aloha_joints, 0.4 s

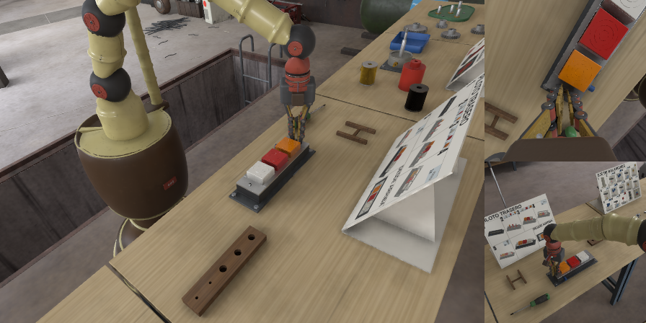R joints -19 18 26 79 0 57 77, 622 211 64, 1 0 -100, -84 -54 -1, 8. Torso joints 73. Base. Camera 1005 -461 628, -51 56 -65, 78 62 -8
[-0.340, 0.307, 0.445, 1.386, 0.004, 0.992, 1.337, 0.06, 0.073, 0.000, 0.000, 0.000]

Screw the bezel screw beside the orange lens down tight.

[-0.341, 0.316, 0.443, 1.377, 0.001, 0.991, 1.815, 0.00, 0.073, 0.000, 0.000, 0.000]
